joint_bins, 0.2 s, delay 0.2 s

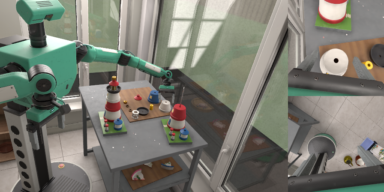R joints 142 73 -119 125 -67 99 -130, 413 -358 427, 0 0 -100, 0 -100 0, 110. L joints 51 66 -66 43 -48 75 -102, 589 648 84, 29 -60 -74, -89 -45 1, 92. Torso joints 711. Base. Camera 875 -804 945, -27 83 -50, 93 36 11

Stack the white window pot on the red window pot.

128 128 128 128 128 128 128 255 128 126 128 125 128 129 127 212 128 128 128 128
